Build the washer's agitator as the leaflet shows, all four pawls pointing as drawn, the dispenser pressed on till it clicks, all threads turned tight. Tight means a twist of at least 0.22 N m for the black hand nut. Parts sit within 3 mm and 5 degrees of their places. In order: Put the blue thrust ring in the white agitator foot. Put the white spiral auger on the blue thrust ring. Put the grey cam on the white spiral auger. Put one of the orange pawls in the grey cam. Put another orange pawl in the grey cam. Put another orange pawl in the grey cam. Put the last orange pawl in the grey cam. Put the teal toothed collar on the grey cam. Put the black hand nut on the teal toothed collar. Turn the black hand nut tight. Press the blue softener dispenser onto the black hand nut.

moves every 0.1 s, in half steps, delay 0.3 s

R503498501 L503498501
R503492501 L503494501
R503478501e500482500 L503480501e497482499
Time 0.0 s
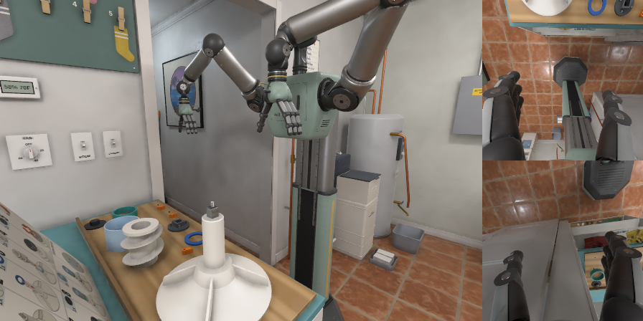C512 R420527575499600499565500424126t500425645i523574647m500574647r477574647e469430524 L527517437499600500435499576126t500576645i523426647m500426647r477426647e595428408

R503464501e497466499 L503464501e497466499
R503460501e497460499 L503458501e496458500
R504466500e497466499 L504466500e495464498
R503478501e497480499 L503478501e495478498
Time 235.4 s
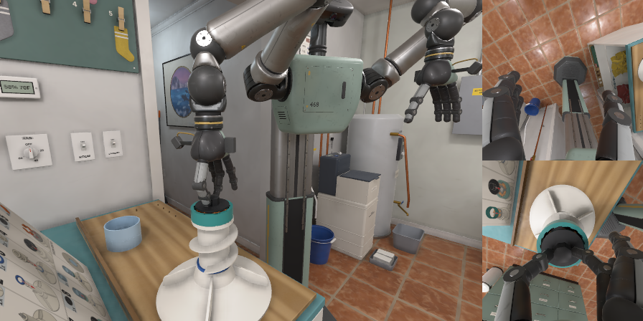C512 R482549370500600500542500591025t500477645i523578645m500521646r477583643e541435388 L632508413500600499404500471126t500576645i523426647m500426647r477426647e686419463

R503496501500610500500
R502496499500610500500
R502496499500610500500
R502496499500610500500e480478510
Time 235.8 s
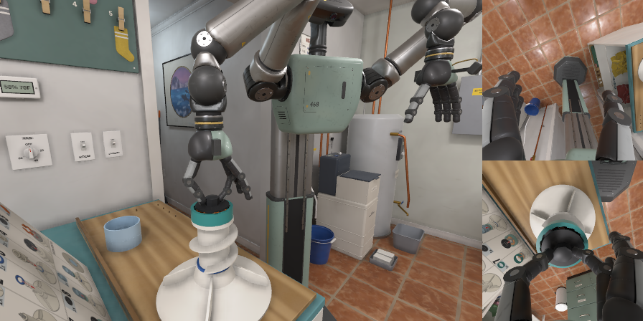C512 R482549370500600500596500529025t500477645i523578645m500521646r477579645e537430390 L632508413500600499404500471126t500576645i523426647m500426647r477426647e686419463

R501496497498610501500
R501496497498610501500
R499496498498610501500
R499496498500610500500t500514495m500478492r500499500e472480510
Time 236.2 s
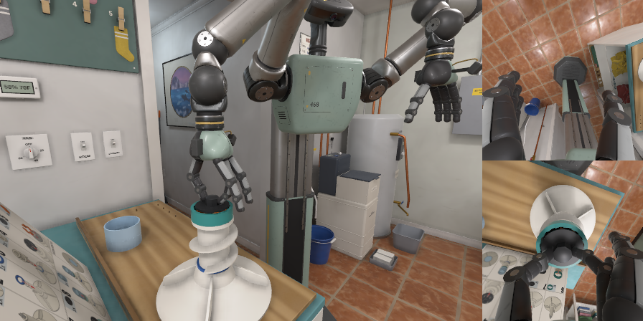C512 R483549370500600500586500449026t500477645i523578645m500520646r477578645e534425392 L632508413500600499404499471126t500576645i523426647m500426647r477426647e686419463

R499496498500586500500t500507498m500489497
R497496499498544501500t500501500m500501500r500501500
R497496499498514501500t500500499r500501500
Rt500500499m500501500
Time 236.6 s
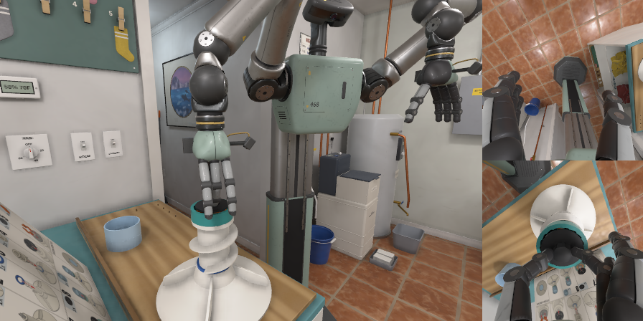C512 R483549370500600501523501403026t500476645i523578645m500520647r477578645e529421394 L632508413500600499404499471126t500576645i523426647m500426647r477426647e686419463

R500498500m500501500
Rt500500499m500502500
Rt500497500i500503499m500506500r500503499
Rt500495500i500512494m500506500r500513493
R500498504500496500500i500514492r500514492
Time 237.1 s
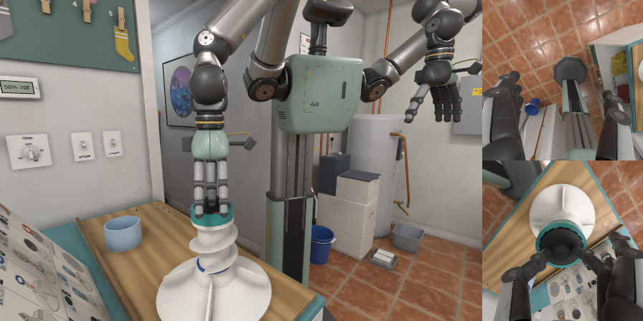C512 R483549370500600500511500401030t500473645i523578645m500522647r477579645e528420395 L632508413500600499404499471126t500576645i523426647m500426647r477426647e686419463

R500498504500476500500t500498500i500514492r500511493
R500498504500436500500i500512491r500509494
R500498504500402500500t500501500i500510492r500508494
R500498504500390500500i500504496r500506495
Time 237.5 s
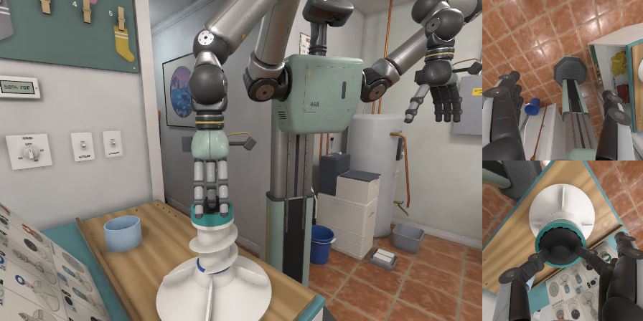C512 R483549369500600500513500401040t500470645i523587640m500528647r477589640e528420395 L632508413500600499404500471126t500576645i523426647m500426647r477426647e686419463

R502498504500390500500i500502498e518518490
R500500504500388500500r500504496
R500500504502388499500
R497500503502390499500i500504497r500504496
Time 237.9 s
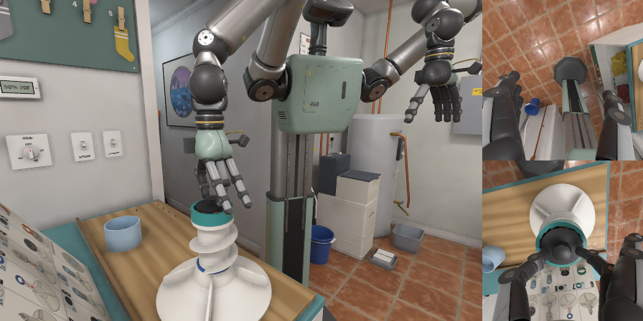C512 R483548370500600500569500427041t500469645i523597634m500528647r477598633e532423393 L632508413500600499404500471126t500576645i523426647m500426647r477426647e686419463

R499498503500390500500r500502498e514518492
R499498503499388498500
R497498503500390500500i500504496
R499500503500388500500i500504496r500502498
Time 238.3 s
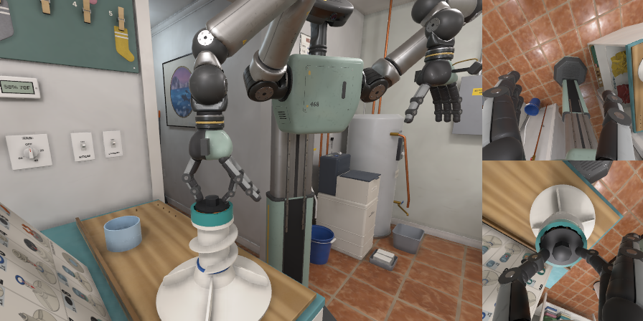C512 R482549370500600500600500502041t500470645i523596635m500528647r477598633e536428391 L632508413500600499404500471126t500576645i523426647m500426647r477426647e686419463

R501498502500388500500e514520492
R499498503499390498500i500502498
R497498503499390498500
R499500503500390500500e512522493
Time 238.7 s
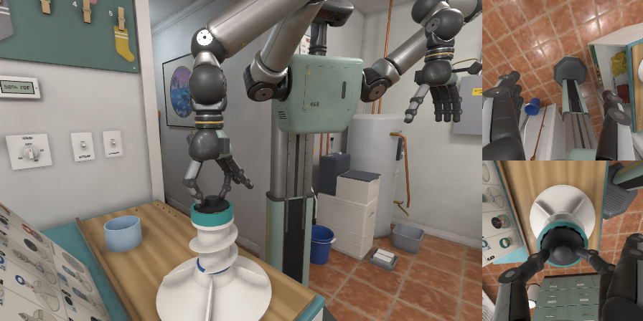C512 R482549370500600500565500576041t500470645i523599633m500528647r477597634e540432389 L632508413500600499404500471126t500576645i523426647m500426647r477426647e686419463

R500500500500390500500i500503498
R500498500500390500500
R499498503499388498500i500504496e510522494
R502500504499390498500i500504497
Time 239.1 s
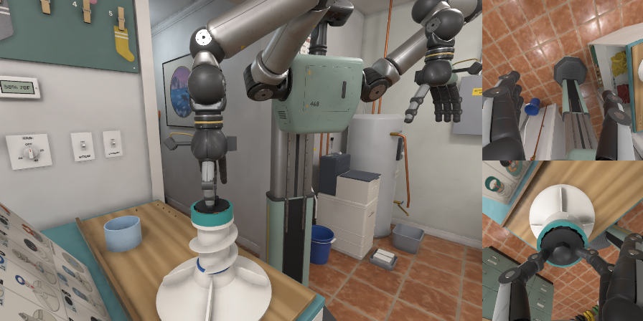C512 R482548370500600500487500599041t500470645i523597634m500528647r477595635e542436387 L632508413500600499404500471126t500576645i523426647m500426647r477426647e686419463

R499500503500390500500e508520494
R501498502500390500500
R501498502501388497500
R502500504502388499500e507520495
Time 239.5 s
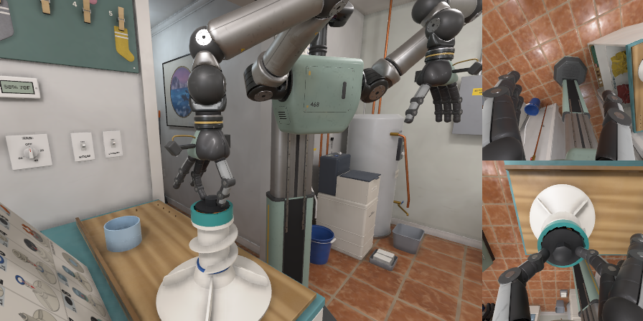C512 R482549370500600500418500557041t500470645i523601630m500528647r477595635e545441386 L632508413500600499404500471126t500576645i523426647m500426647r477426647e686419463

R499500503500390500500
R502498504499390498500
R502498504499404498500t500503500m500497500r500507494
R499498503500444500500t500505500m500494500
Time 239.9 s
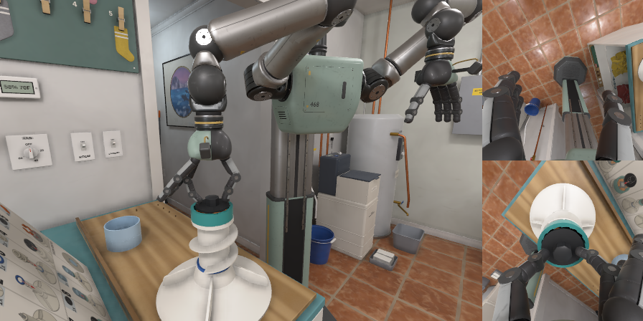C512 R482549369500600500402500478041t500470645i523602629m500528647r477595635e547445385 L632508413500600499404500471126t500576645i523426647m500426647r477426647e686419463

R499498503500480500500t500505500
Rt500505500m500494500
Rt500505500m500494500
R499500503500500500500t500505500m500499500
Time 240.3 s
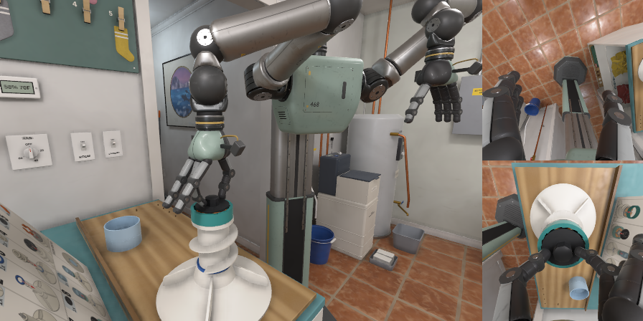C512 R482548369500600500436500423036t500472645i523602629m500526647r477598633e549449384 L632508413500600499404499471126t500576645i523426647m500426647r477426647e686419463

Rt500502499m500495498
Rt500507497i500496503m500487495r500500499
Rt500512496i500494505m500478492r500497502
R499500503500504500500t500514495i500494505m500476490r500494505
R499500503500516500500t500514495i500494505r500495504e496492502
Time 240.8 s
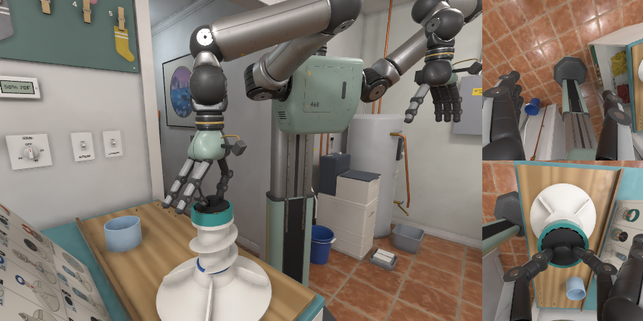C512 R482548369500600500438500422028t500476645i523602629m500522647r477600631e549449384 L632508413500600499404499471126t500576645i523426647m500426647r477426647e686419463

R499500503500538500500i500494505m500477491r500496503
R499498503498572501500i500493505
R499498503498598501500i500493504r500497502
R499498503500608500500e491480504
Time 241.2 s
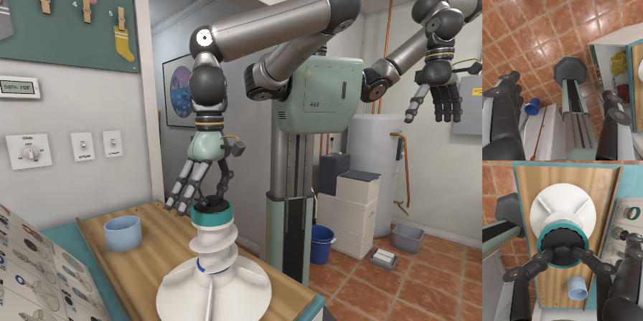C512 R482549369500600500434500425025t500477644i523596635m500520646r477593637e548449384 L632508413500600499404500471126t500576645i523426647m500426647r477426647e686419463

R499498503501612502500i500494503
R499498503499610503500i500493504r500499501
R499498503499610503500e492478506
R499498503500612500500i500494503
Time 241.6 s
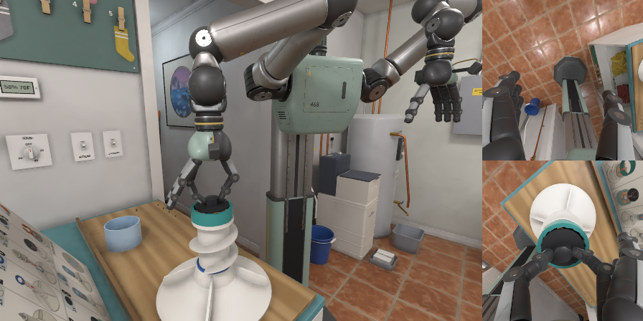C512 R482549369500600500402500481025t500477644i523587640m500520646r477589640e546445385 L632508413500600499404499471126t500576645i523426647m500426647r477426647e686419463

R499498503500610500500
R499498503501610502500
R500498504499610503500e490480508
R500498504499610503500
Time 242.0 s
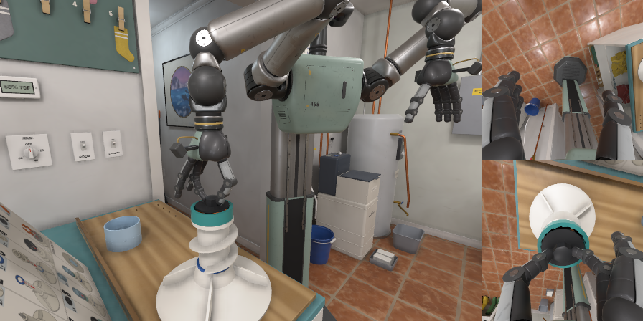C512 R482549370500600500420500560025t500477644i523581644m500521647r477588641e544441386 L632508413500600499404499471126t500576645i523426647m500426647r477426647e686419463

R499498503500610500500
R499498503500610500500
R501496502500610500500e489478509
R501496502500612500500
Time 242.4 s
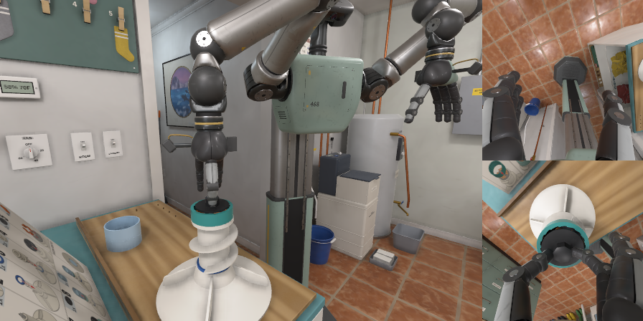C512 R482549370500600500490500600025t500477644i523579645m500520646r477587641e542436387 L632508413500600499404499471126t500576645i523426647m500426647r477426647e686419463

R501498502500612500500
R501496502501612502500
R501496502501610502500e484478509
R500496500500612500500
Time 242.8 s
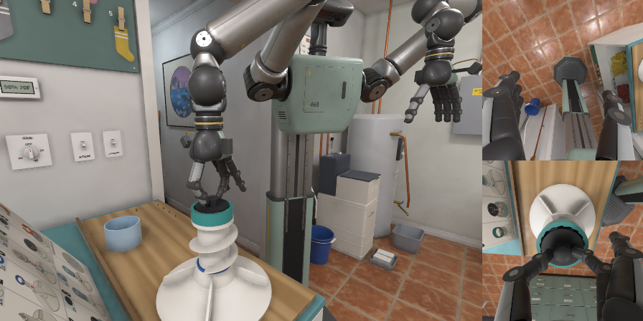C512 R482549370500600500567500574025t500477644i523579645m500521647r477587641e539432389 L632508413500600499404500471126t500576645i523426647m500426647r477426647e686419463

R500496500498610501500
R500496500498612501500
R500496500500610500500
R502496499500610500500e474480511
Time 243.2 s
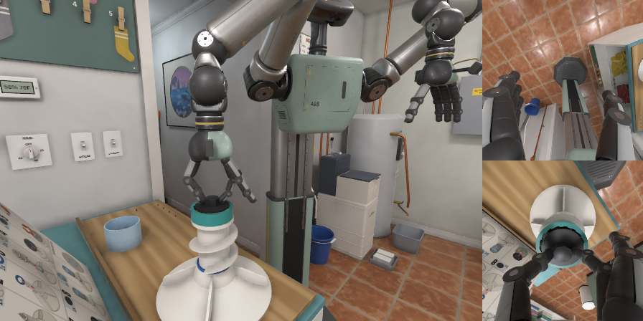C512 R482549370500600500600500500026t500477644i523579645m500521647r477587641e536428391 L632508413500600499404499471126t500576645i523426647m500426647r477426647e686419463

R499496498498612501500
R499496498498610501500
R500496500500594500500t500509497m500486495
R500496500500556500500t500502500m500498500r500501500
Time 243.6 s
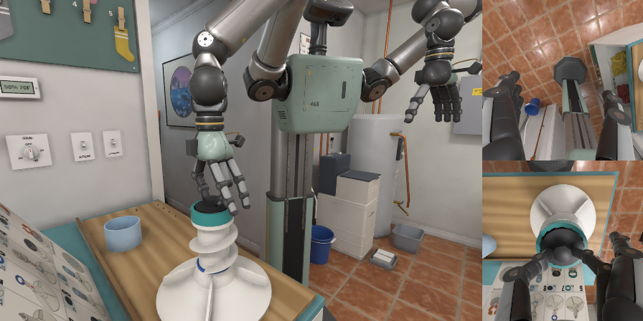C512 R483549370500600500567501426025t500477644i523579645m500520647r477587641e532424393 L632508413500600499404499471126t500576645i523426647m500426647r477426647e686419463

R500496500498522501500t500500499m500501500
R500496500498506501500t500500499
Rm500501500r500500501
Rt500501500m500501500r500499501
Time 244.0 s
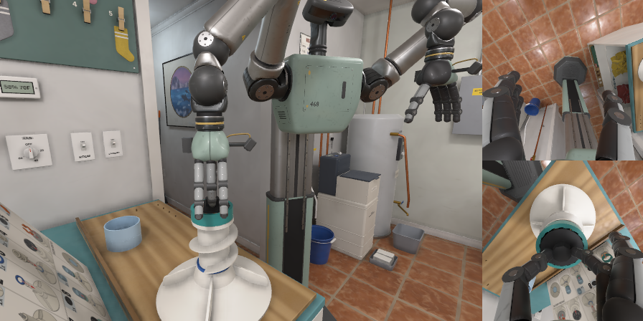C512 R483549370500600500509501400027t500475645i523579645m500520647r477587641e528421395 L632508413500600499404500471126t500576645i523426647m500426647r477426647e686419463

Rt500498500m500504500r500499500
Rt500495500i500511494m500507500r500506495
R499498503500496500500t500494500i500516491r500506496
R500498504500482500500t500496500i500516490r500514490
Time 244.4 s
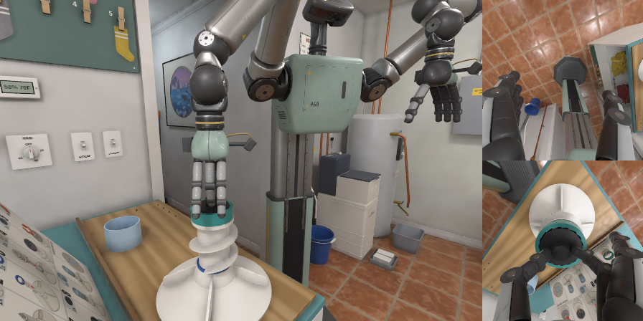C512 R483549370499600500506500400030t500473645i523579645m500521647r477588641e528420395 L632508413500600499404500471126t500576645i523426647m500426647r477426647e686419463

R500498504500444500500t500499500i500513491r500510492
R500500504500408500500t500502500i500509493r500505496
R500500504502392499500t500502500i500506495r500506494e518518490
R502498504502388499500r500506495
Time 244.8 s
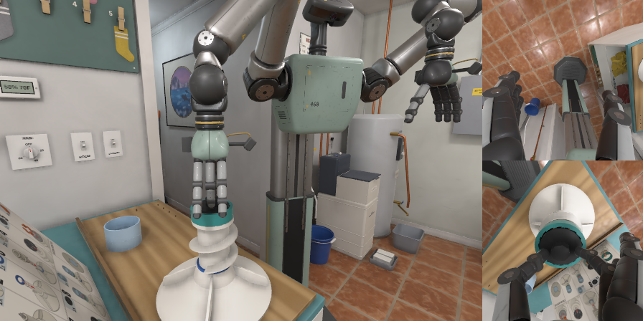C512 R483549369500600500512500401042t500468645i523592637m500528647r477592638e528420395 L632508413500600499404500471126t500576645i523426647m500426647r477426647e686419463

R500498504500388500500i500503498
R500500504500390500500
R498500505500390500500e515520489
R499498503500390500500i500501499
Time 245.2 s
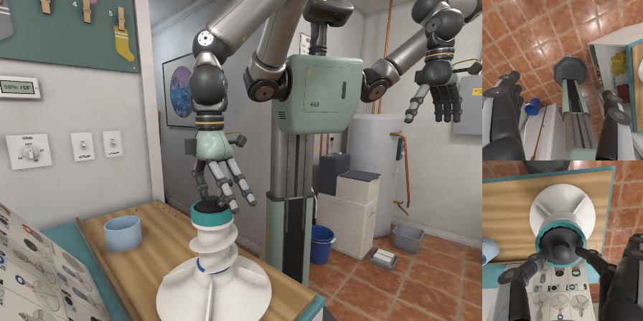C512 R483549370500600500577500436041t500469645i523600631m500528647r477600631e532424393 L632508413500600499404500471126t500576645i523426647m500426647r477426647e686419463

R499498503500388500500
R499500503500388500500
R499500503502390499500e509518490
R499498503502388499500
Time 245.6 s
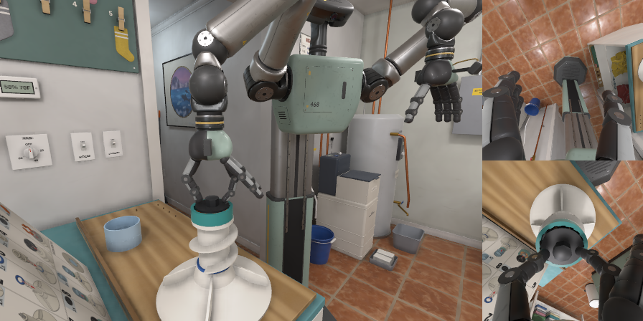C512 R482549370500600500599500513041t500470645i523603629m500528647r477602629e537428391 L632508413500600499404500471126t500576645i523426647m500426647r477426647e686419463

R497498503499390498500
R499500503499390498500
R499498503500392500500e513520495
R499498503500390500500
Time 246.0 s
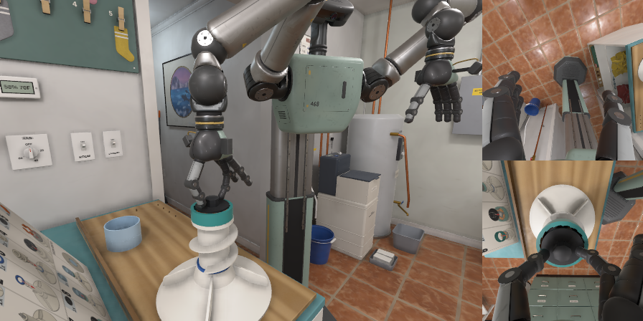C512 R482549370500600500556500583041t500470645i523603629m500528647r477602629e540433389 L632508413500600499404499471126t500576645i523426647m500426647r477426647e686419463

R501498502499388498500
R500498500499388498500e510522492
R499500503500390500500
R499500503500390500500e510520494
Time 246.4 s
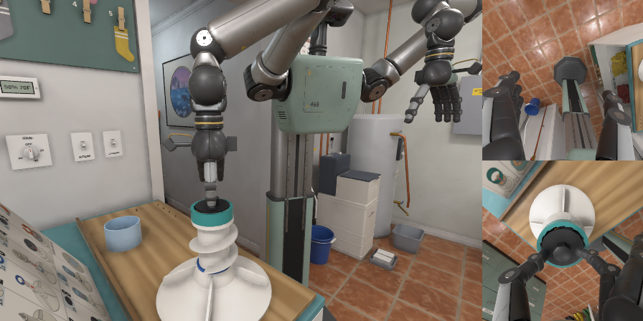C512 R482549370500600500477500597041t500470645i523603629m500528647r477602629e543437387 L632508413500600499404500471126t500576645i523426647m500426647r477426647e686419463

R502500504501388497500
R501498502499388498500
R501498502500390500500e509520496
R501498502500390500500
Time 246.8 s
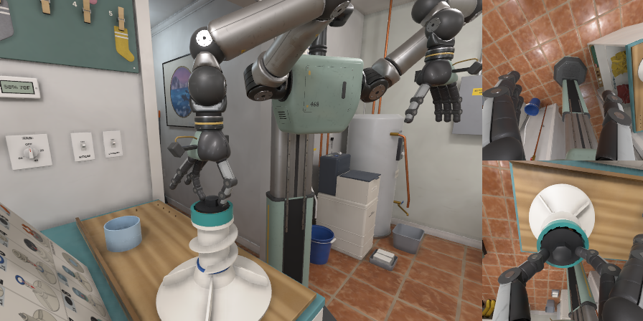C512 R482549370500600500412500548041t500470645i523603629m500528647r477602629e545442386 L632508413500600499404499471126t500576645i523426647m500426647r477426647e686419463

R500500504499390498500
R502500504499400498500t500502500m500497500e505516496
R499498503500438500500t500505500m500494500
R499498503500474500500
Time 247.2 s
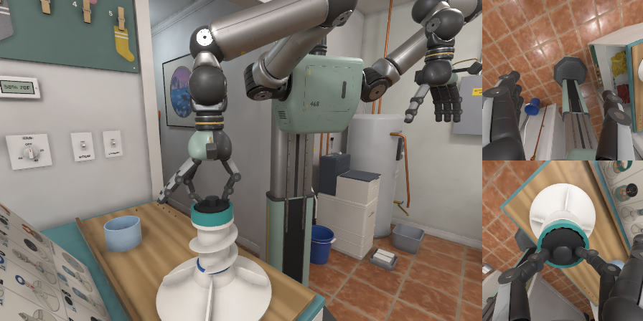C512 R482549369500600500406500467041t500470645i523603629m500528647r477602629e548446385 L632508413500600499404500471126t500576645i523426647m500426647r477426647e686419463

Rt500505500m500494500
Rt500504500m500494500
Rt500504500m500499499
Rt500501500m500497499
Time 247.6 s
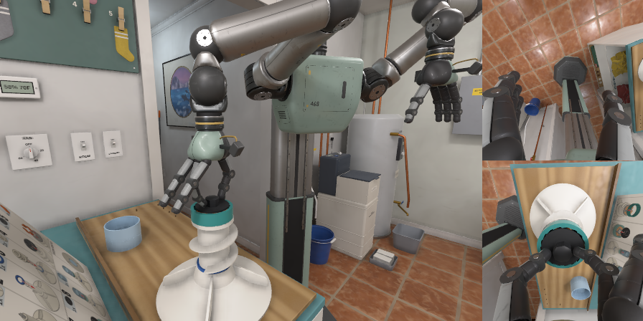C512 R482549370500600500433500425033t500473645i523603629m500524647r477602629e548449384 L632508413500600499404500471126t500576645i523426647m500426647r477426647e686419463

Rt500506498i500497502m500488496r500498502
Rt500511496i500494505m500479493r500494505
R501498502500502500500t500514495i500494505m500475490r500494505
R499500503500512500500i500494505r500494505
R499500503500530500500t500514495i500494505r500494505
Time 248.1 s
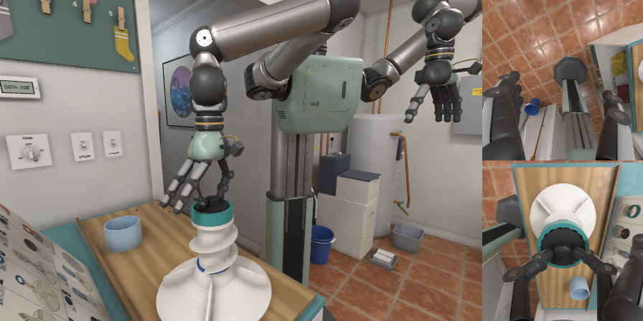C512 R482549369500600500434500425027t500476645i523601630m500521647r477602630e548449384 L632508413500600499404500471126t500576645i523426647m500426647r477426647e686419463

R499500503500566500500i500493505m500477491r500494505
R499500503500596500500i500493504r500494504
R499498503499608503500i500493504e494480507
R499498503499612503500i500493504r500497502
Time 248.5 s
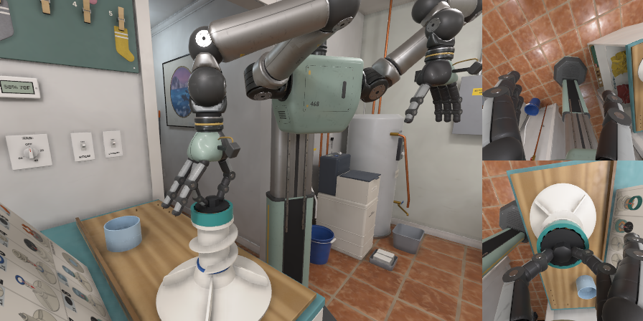C512 R482549369500600500422500438025t500477644i523594636m500520646r477594636e548448384 L632508413500600499404499471126t500576645i523426647m500426647r477426647e686419463

R499498503498610501500i500493504r500496503
R499498503500610500500i500493504e489480505
R499498503501610502500i500494503r500499501
R499498503501610502500r500502499
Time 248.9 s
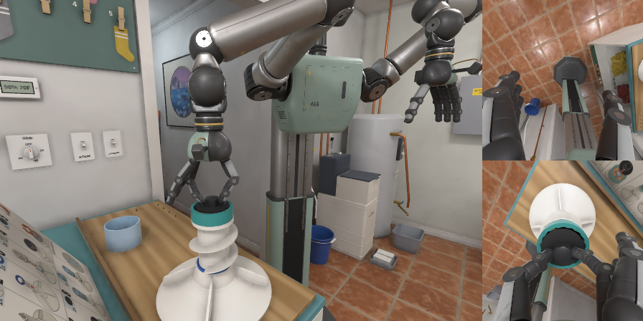C512 R482549370500600500401500514025t500477644i523585642m500520647r477589640e546444385 L632508413500600499404499471126t500576645i523426647m500426647r477426647e686419463

R499498503501610502500e490478506
R499498503498612501500
R499498503498612501500
R499498503501610502500
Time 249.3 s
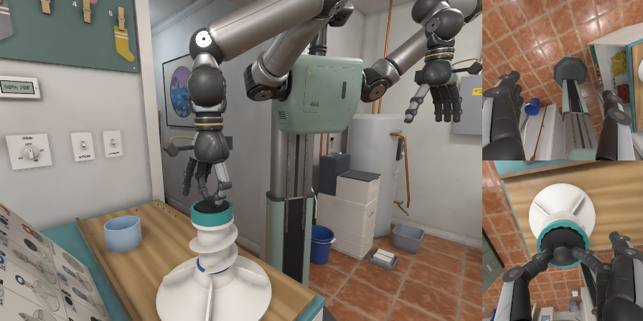C512 R482549370500600500443500582025t500477644i523578645m500520647r477587641e544441386 L632508413500600499404499471126t500576645i523426647m500426647r477426647e686419463

R499498503501610502500e488480507
R499498503500612500500
R499498503500610500500
R499498503500600500500
